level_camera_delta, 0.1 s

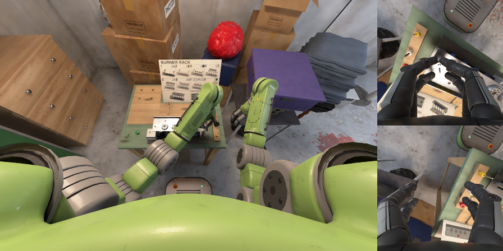R 324 651 391, 0 100 0, -94 0 -35, 98, tips 18 -57 147, 18 56 147, -18 56 147, -18 -57 147. L 89 636 344, 0 100 -1, -87 0 -49, 1, tips 18 6 145, 18 -11 146, -18 -18 146, -18 18 146. Base. Head 0 62. Camera 793, 0 88 47, 100 0 0

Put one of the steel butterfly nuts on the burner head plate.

R500500500500500500501t500500500i500500500m500500500r500500500 L502501501500559500499t500499500i500507498m500500500r500500500 B500500500
